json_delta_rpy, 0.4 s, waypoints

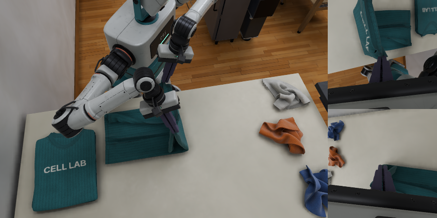R 397 -348 1066, 44 -4 -90, -73 -59 -34, 4. L 256 -169 1070, -17 -24 -96, -75 -60 28, 3. Base. Camera 539 -648 1871, -24 39 -89, 87 50 -2

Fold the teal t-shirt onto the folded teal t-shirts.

{"right": {"position": {"x": 1.5, "y": 1.4, "z": -0.1}, "rotation": {"roll": 0.0, "pitch": 0.0, "yaw": 0.5}, "grip": 0.00}, "left": {"position": {"x": 1.3, "y": 1.4, "z": -0.1}, "rotation": {"roll": 0.0, "pitch": 0.1, "yaw": 0.0}, "grip": 0.00}, "base": {"forward": 0.0, "left": 0.0, "turn_left": -0.6}}
